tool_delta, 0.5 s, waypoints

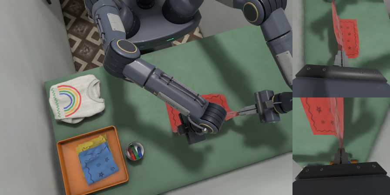R 129 826 82, -25 97 -7, 30 0 -96, 2. L 372 825 156, -54 84 -4, -9 -1 100, 2. Base. Camera 984, 0 97 25, 100 0 0

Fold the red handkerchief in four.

R499505501499500500501 L500496500502499500501
